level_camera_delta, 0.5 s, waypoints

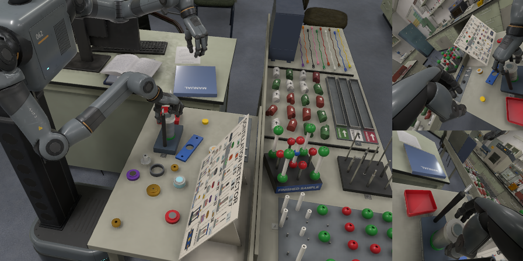R -98 825 1034, 1 100 -1, 82 0 58, 62, tips 16 6 124, 27 85 125, 6 85 125, -13 41 58. L 4 650 1236, 0 100 0, -63 0 77, 24, tips 17 -26 123, 25 -67 124, 6 -67 125, -13 -40 67. Base. Camera 958, 1 66 75, 100 -2 0

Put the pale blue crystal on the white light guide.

R500473499500501500502t501500500i500502500m500501500r500498508 L500500500t500500500i500499500m500500500r500500500 B500500500
